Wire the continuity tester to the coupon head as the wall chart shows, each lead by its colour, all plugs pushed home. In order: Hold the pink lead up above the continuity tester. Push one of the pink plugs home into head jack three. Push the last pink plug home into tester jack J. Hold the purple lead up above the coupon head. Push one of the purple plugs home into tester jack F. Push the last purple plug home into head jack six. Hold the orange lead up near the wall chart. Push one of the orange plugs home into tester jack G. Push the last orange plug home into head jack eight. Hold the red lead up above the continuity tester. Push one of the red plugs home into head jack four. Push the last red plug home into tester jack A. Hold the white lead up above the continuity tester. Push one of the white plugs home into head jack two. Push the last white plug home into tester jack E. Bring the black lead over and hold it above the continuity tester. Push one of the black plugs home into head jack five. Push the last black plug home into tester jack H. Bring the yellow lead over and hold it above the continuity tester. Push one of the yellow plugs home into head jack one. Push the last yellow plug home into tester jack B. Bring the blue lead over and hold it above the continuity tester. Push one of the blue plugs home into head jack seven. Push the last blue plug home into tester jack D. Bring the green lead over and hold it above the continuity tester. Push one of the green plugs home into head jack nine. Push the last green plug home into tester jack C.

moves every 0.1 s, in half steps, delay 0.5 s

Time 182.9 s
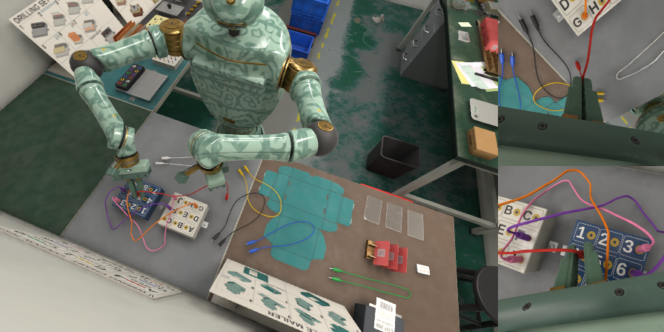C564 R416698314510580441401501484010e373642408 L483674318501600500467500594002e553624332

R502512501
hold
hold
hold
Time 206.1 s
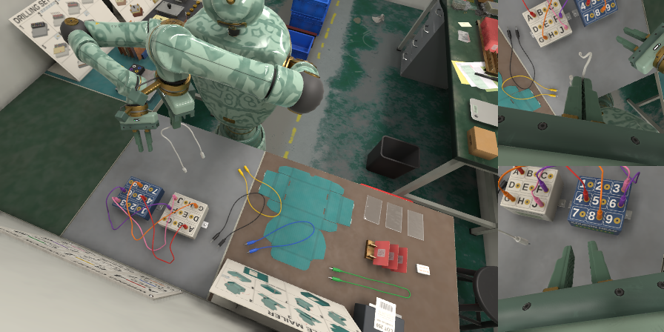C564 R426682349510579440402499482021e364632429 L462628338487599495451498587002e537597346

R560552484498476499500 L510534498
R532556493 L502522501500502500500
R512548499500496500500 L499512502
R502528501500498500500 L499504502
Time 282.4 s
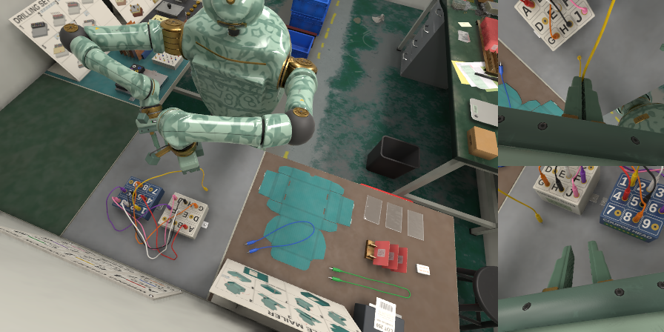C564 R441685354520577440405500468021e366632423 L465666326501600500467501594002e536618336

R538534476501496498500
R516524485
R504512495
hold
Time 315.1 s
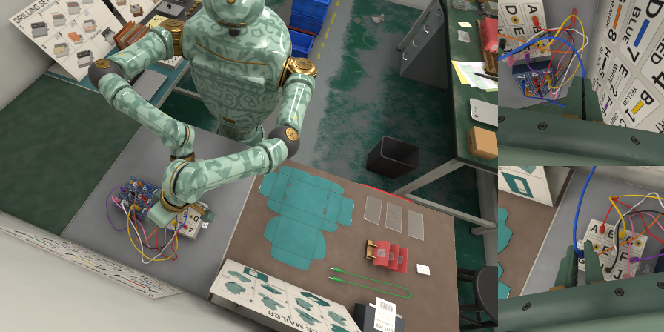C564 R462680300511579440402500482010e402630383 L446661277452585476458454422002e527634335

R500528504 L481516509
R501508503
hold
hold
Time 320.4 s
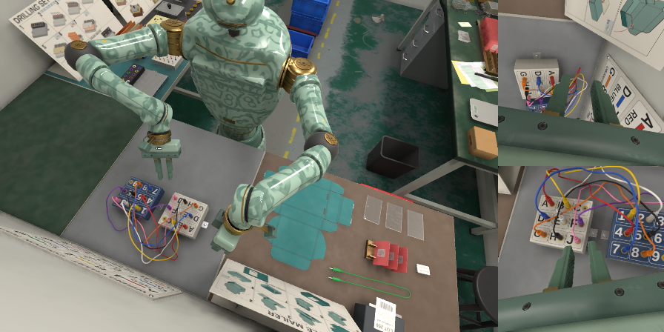C564 R435681329500579438400500500021e375627408 L496664271470594481462470412030e562634331

R411488562500518500500 L619522487509492485500
R431490547500516500500 L621522486509490486500
R454494532502510501500 L620520485509490486500
R477498516502506501500 L617522486509492486500
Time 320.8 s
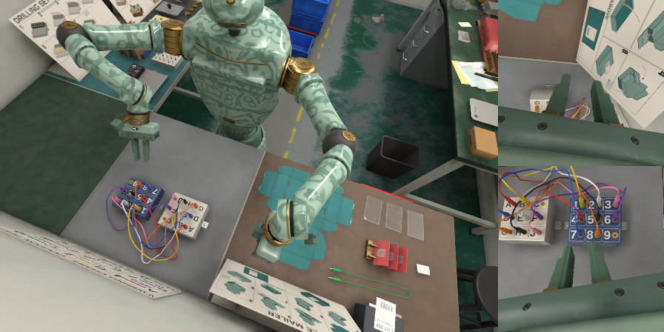C564 R414677344491579439401500514021e364628430 L523670268480597487466481408030e573633334

L605520487509494486500
L582514490507494490500
L554508494503496493500
L525502498
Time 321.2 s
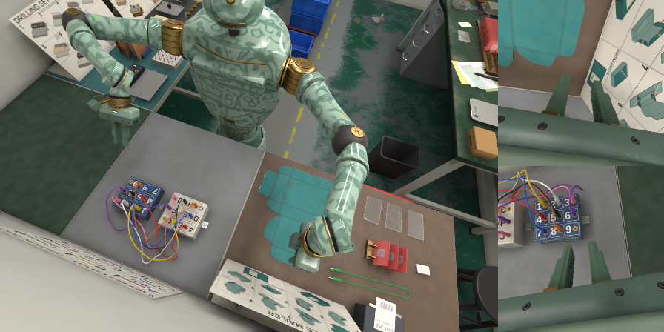C564 R397675355484578440403500526021e361631447 L549674265491599493471491405030e578632336

L507500499
hold
L498498499501500498500
hold
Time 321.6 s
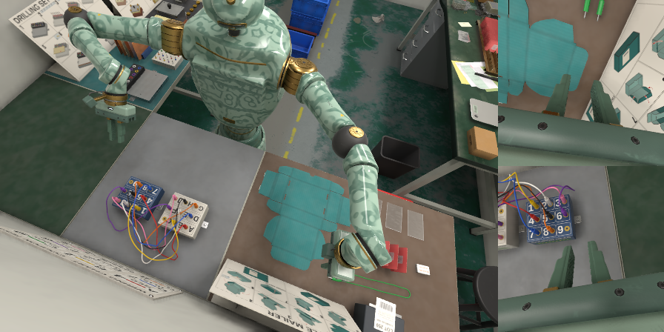C564 R395675357483579441404500528021e361631447 L571678263499600500475499403030e575632335

L499498502
hold
hold
B500501500
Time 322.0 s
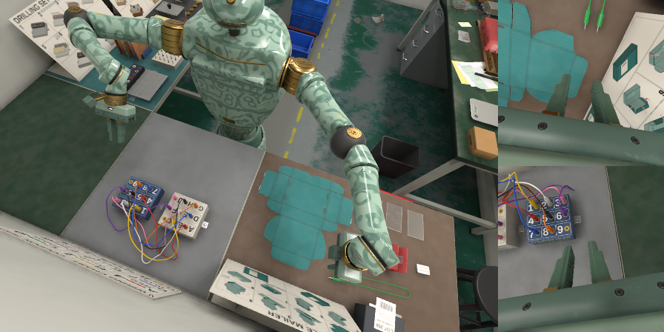C564 R395675357483579441404500528021e361631447 L572679263500600500475500403030e574632335

B500506500
B500515500
B500525500
B501533501
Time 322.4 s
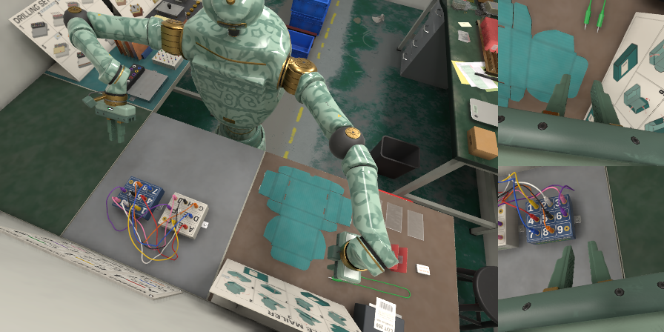C564 R395675357483579441404500528021e361631447 L572678263500600500475500403030e574632335

B501541501
B501548500
B501554500
B501557500
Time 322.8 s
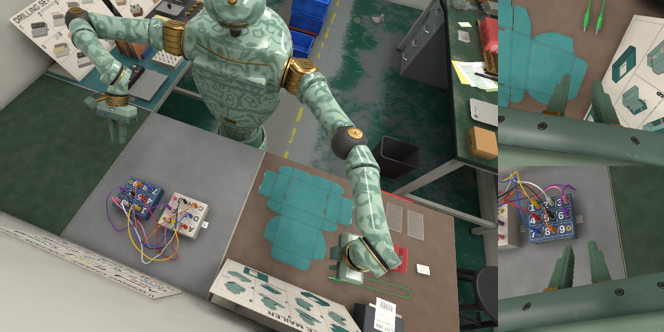C564 R399675355483579441404500528021e367631445 L575678261501600500475500403030e580632332

B500559500
B500559501
B501557501
B501554500
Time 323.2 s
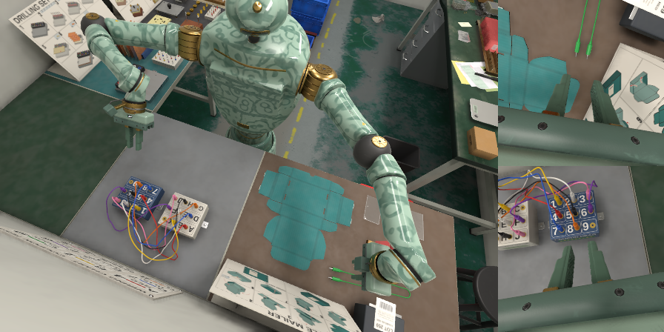C564 R420675347483579441404500527021e385631437 L596678253500600500475500403030e599632325

B501549500
B501542500
B500534500
B500525501
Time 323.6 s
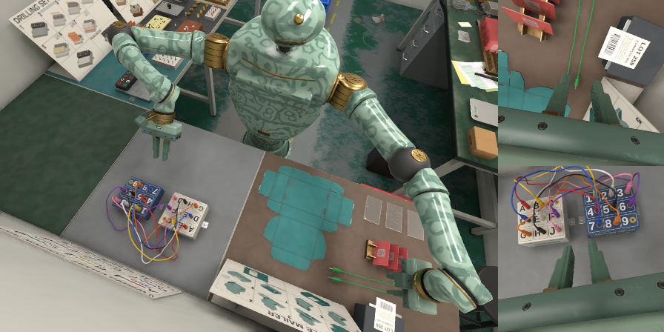C564 R441675338483579441404500527021e409631428 L618678245500600500475500403030e623632316

B500516501
hold
hold
hold
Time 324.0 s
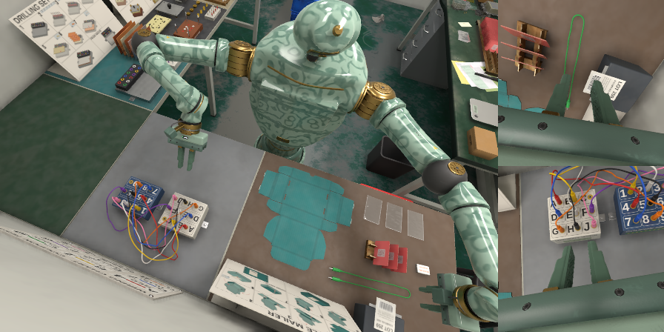C564 R460675331483579441404500527021e426631421 L637679238500600500475500403030e640632309

hold
hold
hold
hold
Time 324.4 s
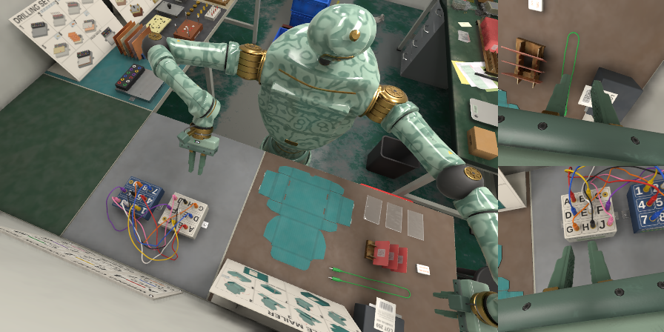C564 R465675329483579441404500527021e430631419 L642679236500600500475500403030e645632308

L500518500500500500491
L500542500
L501566498
L501580498
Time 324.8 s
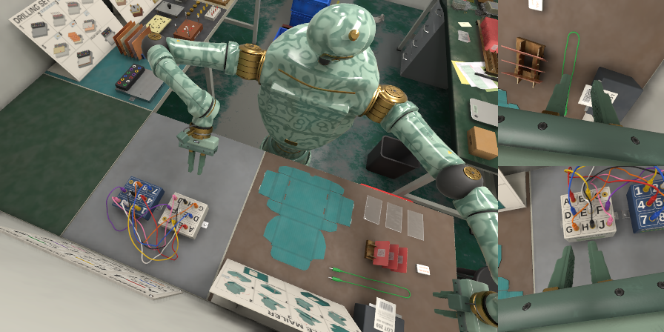C564 R465675329483579441404500527021e430631419 L642679236500600500475500403030e645632308

L501586498
L501580498499498502500
L500560500
L500540500
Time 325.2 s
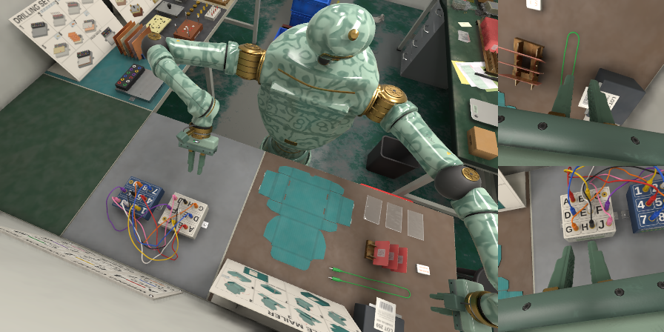C564 R465675329483579441404500527021e430631419 L642687236500600500475500403021e646637308

L500520500
hold
hold
hold
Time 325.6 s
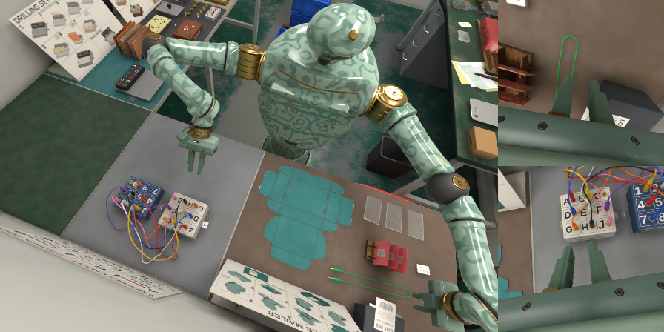C564 R465675329483579441404500527021e430631420 L642704235500600500476500403021e645645307

L506514507500502500492
L510534511
L516548514
L514552513
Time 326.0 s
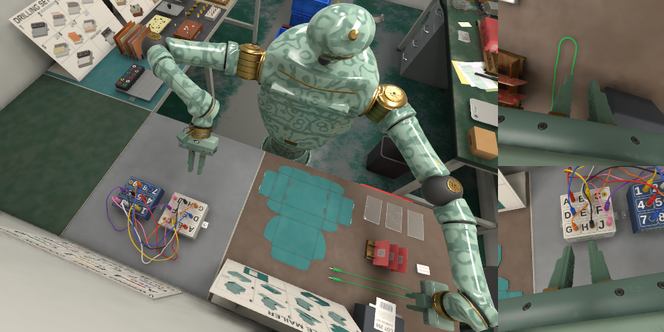C564 R465675329483579441404500527021e430631420 L642707235500600500476500403021e645647307

L509544509
L503532504
L499522502
L499516502
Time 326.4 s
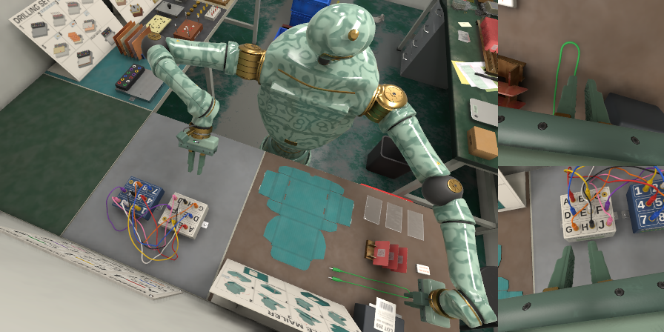C564 R465675329483579441404500527021e430631420 L644713237500600500475500403013e648650309

hold
hold
hold
L500502500500500500487
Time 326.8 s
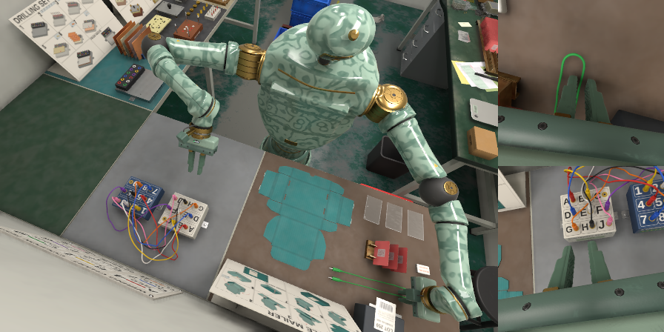C564 R465675329483579441404500527021e430631420 L645721238500600500475500403013e648654309

hold
L500500500
hold
hold
hold
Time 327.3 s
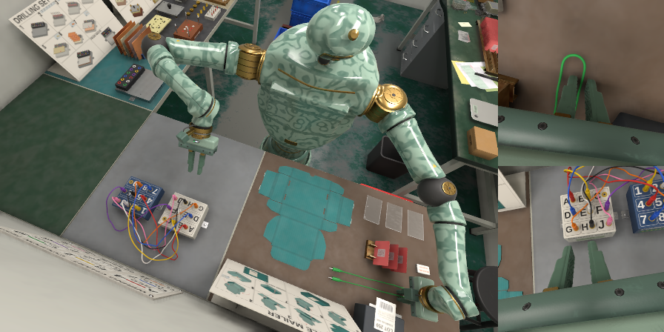C564 R465675329483579441404500527021e430631419 L645721238500600500475500403008e648654309

hold
L497478501
L491452505
L482430509
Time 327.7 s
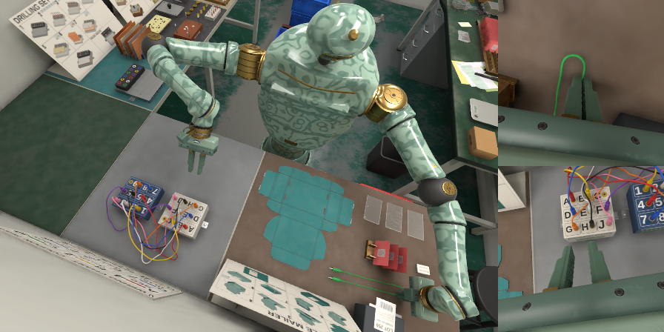C564 R465675329483579441404500527021e430631419 L645721238500600500475500403002e648654309

L474420514
L463414518
L455412521502504501500
L445414523502518501500
L435418525500534500500
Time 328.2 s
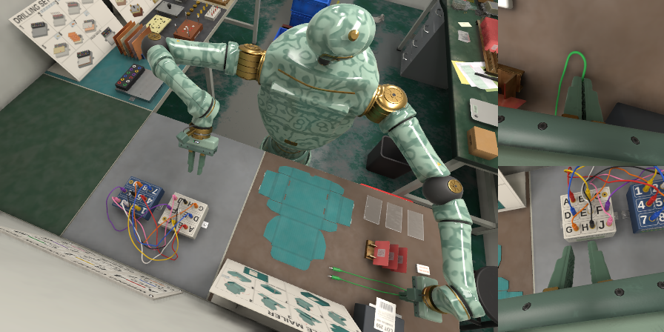C564 R465675329483579441404500527021e430631420 L643713239500600499475500403002e652650310

L426424527500542500500
L420426529503542499500
L416430529503542499500
L412434527500542500500
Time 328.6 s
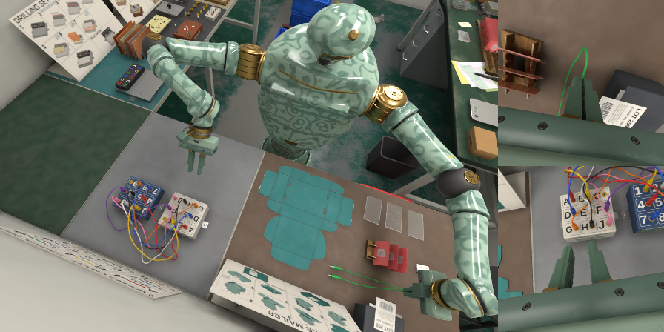C564 R465675329483579441404500527021e430631419 L631692243500600499466499406002e656641311

L410432527500542500500
L411428525500542500500
L418420524500542500500
L431412521500542500500
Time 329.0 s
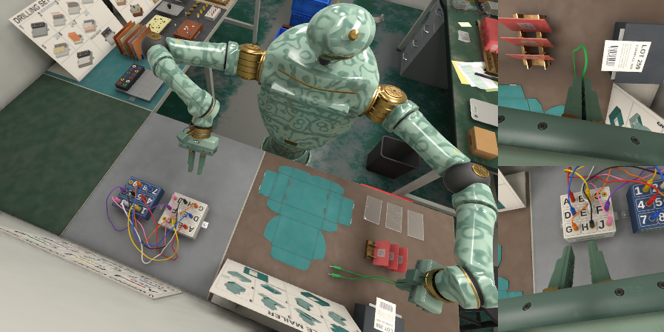C564 R465675329483579441404500527021e430631419 L613677249500600500438500421002e651632310

L449402516500542500500
L460394514499542502500
L467392518499542502500
L471398524500542500500
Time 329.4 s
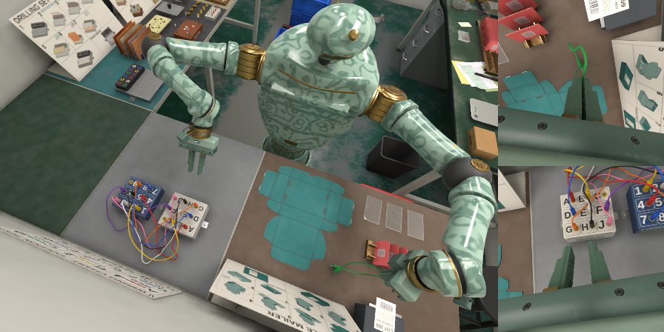C564 R465675329483579441404500527021e430631419 L597663253501600500419500441002e641623308

L470422530501542498500
L465448537500542500500
L456474546500542500500
L448492555500542500500
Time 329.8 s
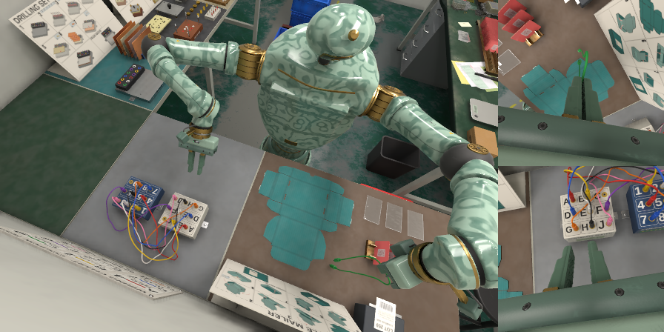C564 R465675329483579441404500527021e430631419 L587640257500600500405499470002e628608311

L438498566500540500500
L430498573502540501500
L423500581502542501500
L417500583500542500500
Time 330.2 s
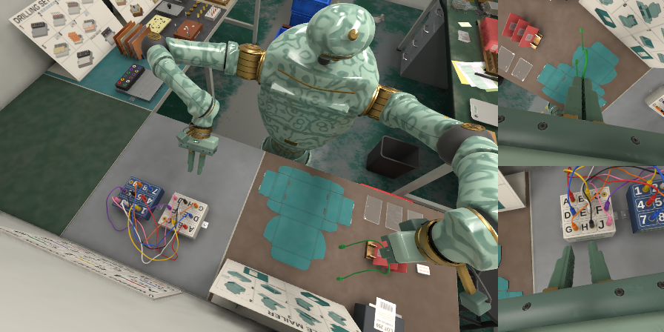C564 R465675329483579441404500527021e430631419 L579628264500600500400500501002e622600316

L422500578500542500500
L429500573502542501500e460504501
L437500563502542501500e463506503
L448500555502540501500e464498507
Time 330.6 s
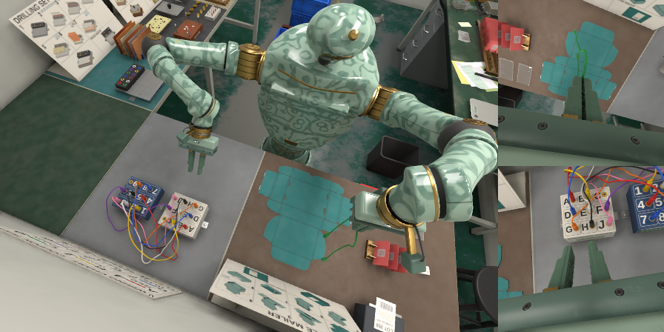C564 R465675329483579441404500527021e430631419 L561628282500600499407501536002e620598317

L456500546502540501500
L465498537499542502500
L474498528499542502500
L483498518502540501500
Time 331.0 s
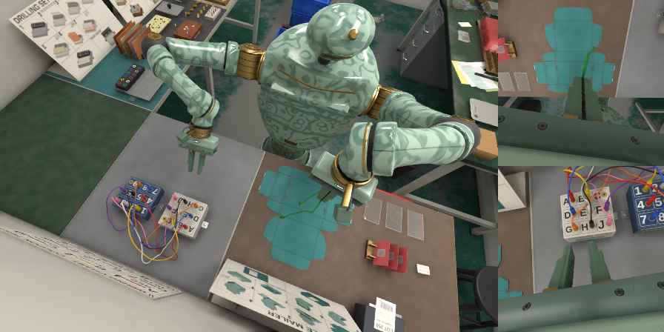C564 R465675329483579441404500527021e430631419 L547628295501600500421501561002e611598318

L491500509502540501500
L498500504500538500500
L501500503500524500500
hold
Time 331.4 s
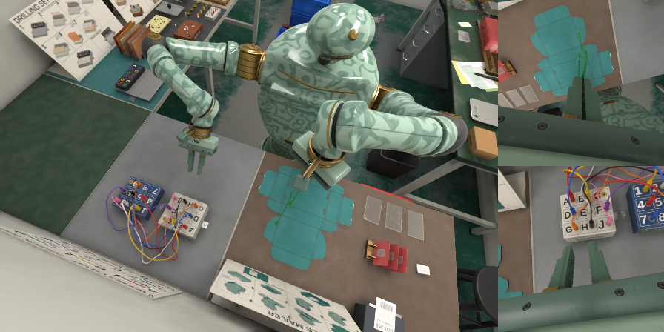C564 R465675329483579441404500527021e430631419 L539628303500600499443501582002e605597320

hold
hold
hold
B500496500
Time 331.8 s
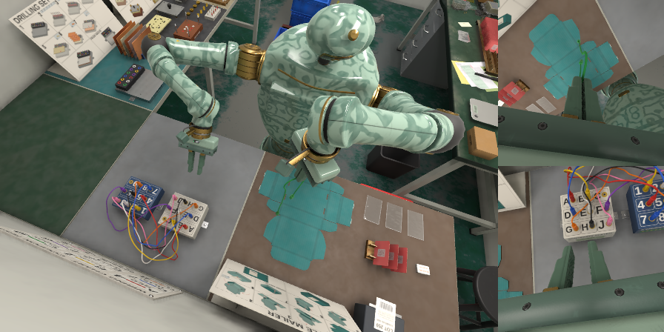C564 R465675329483579441404500527021e430631419 L538628305500600500467500594002e604596321

B500488500
L496498503 B500480500
B499472500
B499465499
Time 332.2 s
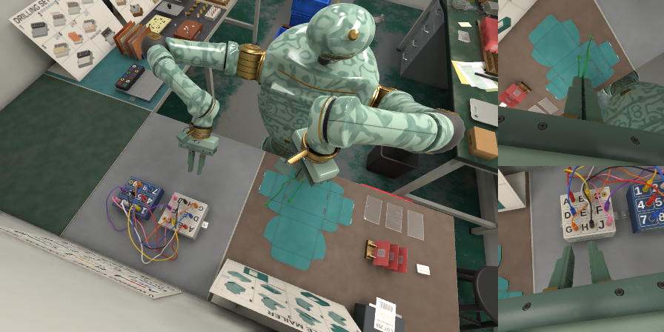C564 R465675329483579441404500527021e430631420 L538628305500600500466500594002e604596320

B499459499
B499453499
B500449500
B500447500
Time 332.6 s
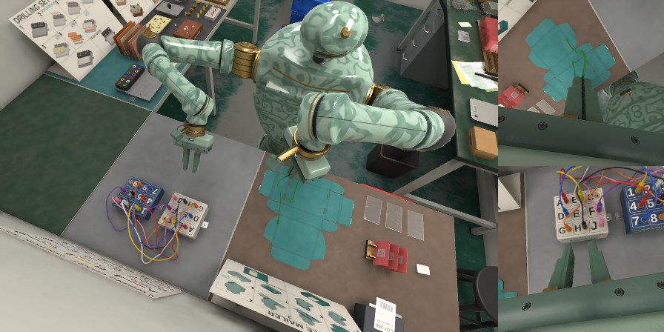C564 R456675333483579441404500527021e423631423 L529628308500600500466500594002e596596324

B499446499
B499446499
B499447499
B499451499
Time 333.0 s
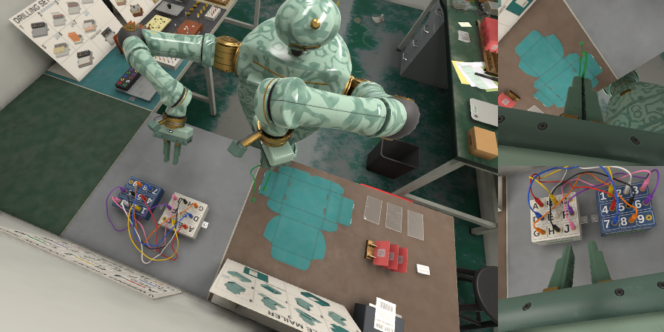C564 R439675339483579441404500527021e404631430 L512628315500600500467500594002e578596331

B499455499
B499461499
B499468500
B500475500
